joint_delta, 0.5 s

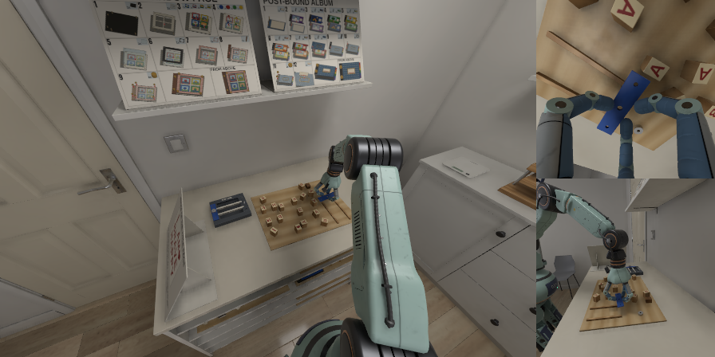R joints 33 53 70 4 53 -38, 520 -346 53, 1 0 -100, 100 5 1, 29, tips 0 -26 133, 18 11 132, -17 11 132. Torso joints 311. Base. Camera 47 177 722, 70 -29 -65, -39 -92 0

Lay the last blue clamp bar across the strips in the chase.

R367450562469478370484t500505497i499498499m502497498 B500500500
